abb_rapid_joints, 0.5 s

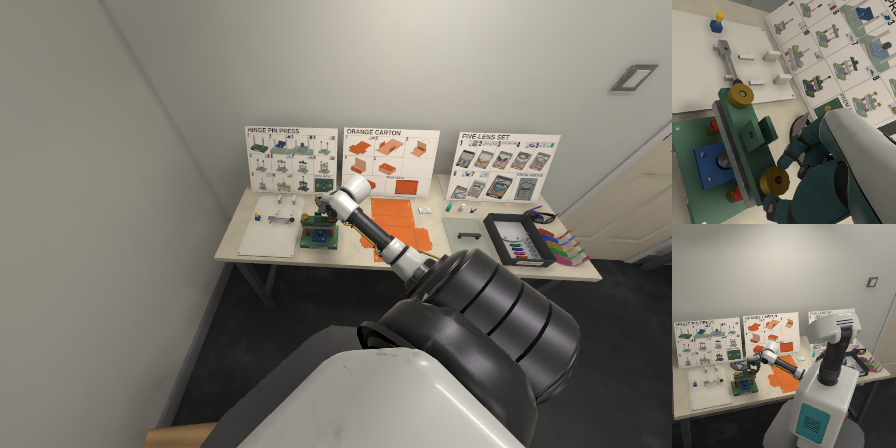R joints 4 32 100 25 -67 11, 469 -404 134, -1 -1 -100, 100 -8 -1, 15, tips 14 25 124, 15 66 125, 7 43 73, -10 40 64, -21 39 58. Torso joints 454. Base. Head -41 51. Camera 47 -56 763, 47 -41 -78, -66 -75 0
MoveAbsJ [4.2,31.9,100.4,25.4,-67.2,10.5], vmax, fine, tool0;
g_MoveTo 15.1;
Set_thumb [14.0,24.7,124.0];
Set_index [15.5,66.3,124.7];
Set_middle [6.6,43.3,72.8];
Set_ring [-9.6,40.0,64.3];
Set_little [-21.3,39.0,58.1];
Set_torso [453.7];
Set_base [0.0,0.0,0.0];
Set_head [-41.4,50.9];

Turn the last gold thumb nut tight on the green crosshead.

MoveAbsJ [8.2,19.6,97.4,-4.1,-77.3,41.0], vmax, fine, tool0;
g_MoveTo 0.0;
Set_thumb [16.5,40.1,120.9];
Set_index [17.4,53.4,121.6];
Set_middle [6.6,43.4,68.6];
Set_ring [-9.6,40.0,60.2];
Set_little [-20.5,39.5,54.6];
Set_base [-0.1,0.1,0.0];
